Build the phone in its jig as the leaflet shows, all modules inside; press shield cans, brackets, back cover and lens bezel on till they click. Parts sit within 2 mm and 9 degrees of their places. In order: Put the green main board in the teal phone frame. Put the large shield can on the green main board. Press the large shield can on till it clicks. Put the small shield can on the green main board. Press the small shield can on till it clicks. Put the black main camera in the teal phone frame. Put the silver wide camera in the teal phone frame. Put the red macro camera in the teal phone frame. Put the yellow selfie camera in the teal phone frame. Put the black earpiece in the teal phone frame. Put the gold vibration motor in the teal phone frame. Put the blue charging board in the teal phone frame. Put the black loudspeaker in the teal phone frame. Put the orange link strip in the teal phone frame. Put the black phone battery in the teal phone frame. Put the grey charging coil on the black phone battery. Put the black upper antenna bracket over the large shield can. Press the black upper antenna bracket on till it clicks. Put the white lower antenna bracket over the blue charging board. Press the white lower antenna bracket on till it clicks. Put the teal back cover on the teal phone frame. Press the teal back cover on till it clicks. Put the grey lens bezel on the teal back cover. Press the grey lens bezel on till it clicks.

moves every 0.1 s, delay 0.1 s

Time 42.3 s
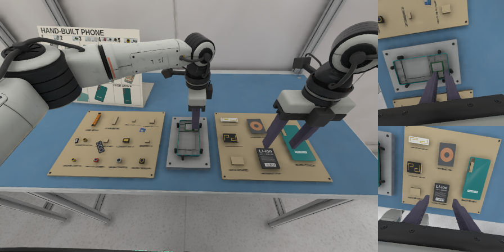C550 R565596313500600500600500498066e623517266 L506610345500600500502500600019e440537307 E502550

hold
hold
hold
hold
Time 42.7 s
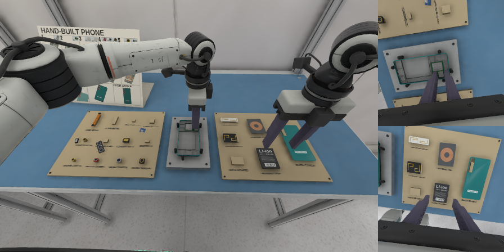C550 R565596313500600500600500498066e623517266 L506609345500600500502500600013e440537307 E502550

hold
hold
L498500500
L497500500
L498501500
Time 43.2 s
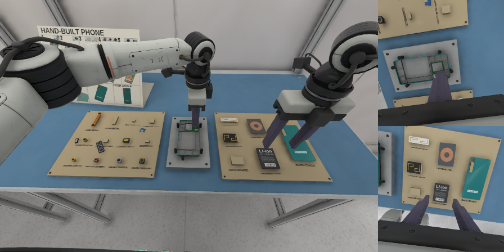C550 R565596313500600500600500498066e623517266 L505609345500600500502500600000e440537307 E502550

L499502500
hold
hold
hold
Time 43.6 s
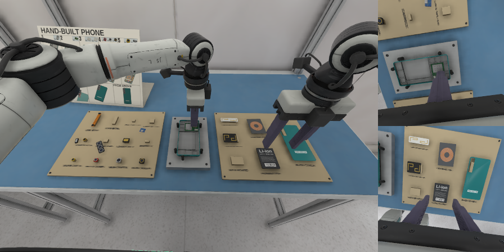C550 R565596313500600500600500498066e623517266 L505610345500600500502500600000e439537307 E502550

L500502500
L500504500
L500506500
L501508500
L500510500
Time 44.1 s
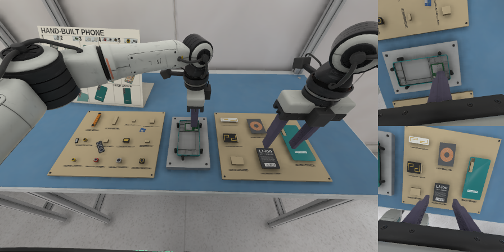C550 R565596313500600500600500498066e623517266 L505610345500600500502500600000e440538308 E502550

L500512500
hold
L500512500
hold
hold
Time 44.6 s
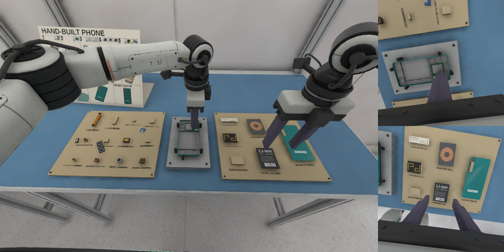C550 R565596313500600500600500498066e623517266 L505611345500600500502500600000e440538308 E502550

L500506500
L499499499
L494489495
L486480488500500500526
L475483479
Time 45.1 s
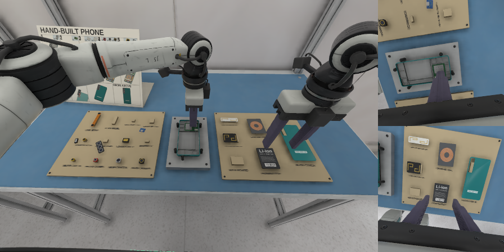C550 R565596313500600500600500498066e623517266 L503607343500600500502500600000e438537307 E502550

L466492472
L461498469
L460500468
L460501468
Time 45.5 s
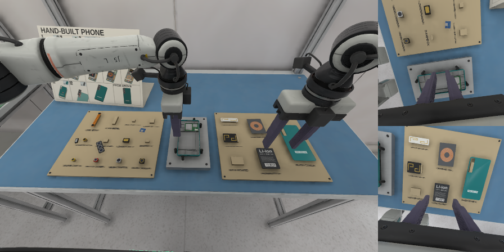C550 R565596313500600500600500498066e623517266 L488604331500600501502499600026e420534305 E502550

L461502468
L462503468
L464504470
L469507475499501500500
